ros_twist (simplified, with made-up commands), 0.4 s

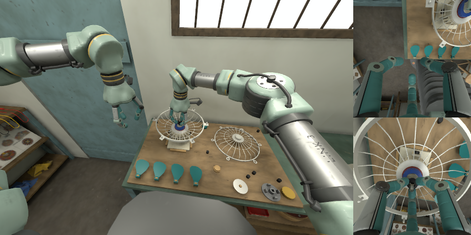R 567 58 183, 3 0 -100, -94 33 -3, 17, tips 0 -16 146, 15 9 146, -14 8 146. L 424 241 299, 1 0 -100, 52 -86 1, 42, tips 0 29 146, 25 -15 146, -26 -14 146. Base. Camera 111 13 594, 76 10 -64, 13 -99 0

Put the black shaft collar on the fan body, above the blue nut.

right_twist: {linear: {x: 0.002, y: 0.000, z: -0.022}, angular: {x: 0.00, y: 0.00, z: 0.00}}
right_gripper: {position: 0.003}
right_thumb: {thumb_x: 0.000, thumb_y: 0.000, thumb_z: 0.000}
right_index: {index_x: 0.000, index_y: 0.000, index_z: 0.000}
right_middle: {middle_x: 0.000, middle_y: 0.000, middle_z: 0.000}
left_twist: {linear: {x: 0.000, y: 0.000, z: 0.000}, angular: {x: 0.00, y: 0.00, z: 0.00}}
left_gripper: {position: 0.043}
left_thumb: {thumb_x: 0.000, thumb_y: 0.000, thumb_z: 0.000}
left_index: {index_x: 0.000, index_y: 0.000, index_z: 0.000}
left_middle: {middle_x: 0.000, middle_y: 0.000, middle_z: 0.000}
cmd_vel: {linear: {x: 0.000, y: 0.000}, angular: {z: 0.000}}
